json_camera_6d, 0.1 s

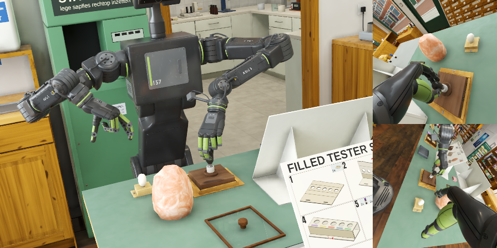R -235 42 1410, 11 94 32, 99 -10 -4, 96, tips 16 -12 123, 24 105 124, 6 106 125, -10 40 66, -21 39 60. L 75 99 1467, 10 94 33, 41 -34 85, 18, tips 15 -32 124, 24 -63 125, 6 -65 125, -10 -40 59, -21 -40 53. Base. Camera 676, -10 -94 -32
{"right": {"position": [-0.235, 0.042, 1.410], "rotation": [0.001, -0.324, 0.946, 0.994, -0.101, -0.036], "gripper": 0.096, "thumb": [0.016, -0.012, 0.123], "index": [0.024, 0.105, 0.124], "middle": [0.006, 0.106, 0.125], "ring": [-0.010, 0.040, 0.066], "little": [-0.021, 0.039, 0.060]}, "left": {"position": [0.075, 0.099, 1.467], "rotation": [-0.905, -0.049, 0.423, 0.414, -0.337, 0.846], "gripper": 0.018, "thumb": [0.015, -0.032, 0.124], "index": [0.024, -0.063, 0.125], "middle": [0.006, -0.065, 0.125], "ring": [-0.010, -0.040, 0.059], "little": [-0.021, -0.040, 0.053]}, "base": [0.000, 0.000, 0.000]}

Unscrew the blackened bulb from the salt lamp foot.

{"right": {"position": [-0.234, 0.041, 1.410], "rotation": [0.001, -0.323, 0.946, 0.994, -0.101, -0.035], "gripper": 0.096, "thumb": [0.015, -0.013, 0.123], "index": [0.024, 0.106, 0.124], "middle": [0.006, 0.107, 0.125], "ring": [-0.010, 0.040, 0.066], "little": [-0.021, 0.039, 0.060]}, "left": {"position": [0.075, 0.099, 1.467], "rotation": [-0.994, 0.080, 0.077, 0.046, -0.332, 0.942], "gripper": 0.003, "thumb": [0.016, -0.046, 0.119], "index": [0.022, -0.054, 0.122], "middle": [0.006, -0.055, 0.122], "ring": [-0.010, -0.040, 0.057], "little": [-0.021, -0.041, 0.052]}, "base": [0.000, 0.000, 0.000]}
